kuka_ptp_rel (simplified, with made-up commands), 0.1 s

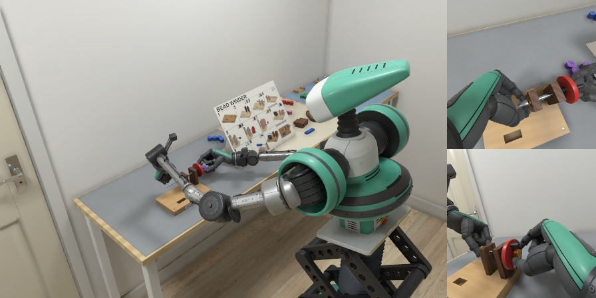R joints 56 14 -58 72 55 0 39, 656 128 879, 24 89 -39, 86 -1 51, 9, tips 15 30 125, 15 64 126, 6 44 74, -10 40 66, -21 39 59. L joints 69 32 -30 59 66 -84 21, 657 248 878, -30 -50 -81, -94 0 34, 3, tips 15 -34 124, 16 -58 126, 7 -45 63, -10 -43 55, -22 -42 51. Torso joints 194. Base. Camera -470 1009 1773, 65 -58 -50, -69 -72 -6

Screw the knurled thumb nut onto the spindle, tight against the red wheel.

R: PTP_REL {A1 -0.72, A2 -0.65, A3 2.35, A4 0.57, A5 -0.92, A6 -4.34, A7 1.86}
R: GRIP(4.4)
R: SET_thumb({thumb_x 0.4, thumb_y 2.4, thumb_z -1.3})
R: SET_index({index_x 0.5, index_y -2.2, index_z -0.7})
R: SET_ring({ring_x 0.1, ring_y 0.0, ring_z -1.4})
L: PTP_REL {A1 0.00, A2 -0.04, A3 -0.02, A4 -0.11, A5 -0.01, A6 0.04, A7 -0.06}
L: GRIP(0.0)
